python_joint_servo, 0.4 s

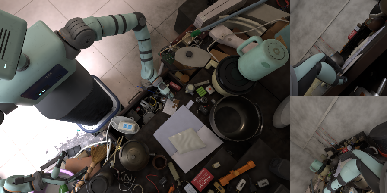R joints 35 64 -11 129 -98 45 -104, 425 -106 393, -16 98 -9, 97 14 -21, 81, tips 13 -10 103, 18 89 104, 3 90 105. L joints 16 67 -55 94 97 53 -54, 492 397 9, 72 2 -69, -69 -2 -72, 7, tips 13 -21 105, 14 -44 105, 5 -37 62. Torso joints 255. Camera 543 139 1135, -15 14 -98, 70 71 0
right.servo_j([0.613, 1.121, -0.195, 2.249, -1.715, 0.779, -1.808])
right.gripper.move(0.081)
right.move_thumb(0.013, -0.010, 0.103)
right.move_index(0.018, 0.089, 0.104)
right.move_middle(0.003, 0.090, 0.105)
left.servo_j([0.275, 1.166, -0.959, 1.643, 1.688, 0.931, -0.939])
left.gripper.move(0.007)
left.move_thumb(0.013, -0.021, 0.105)
left.move_index(0.014, -0.044, 0.105)
left.move_middle(0.005, -0.037, 0.062)
torso.move(0.255)

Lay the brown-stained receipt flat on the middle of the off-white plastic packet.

left.servo_j([0.266, 1.184, -0.952, 1.672, 1.700, 0.938, -0.954])
left.gripper.move(0.000)
left.move_thumb(0.013, -0.028, 0.104)
left.move_index(0.015, -0.039, 0.104)
left.move_middle(0.005, -0.037, 0.063)
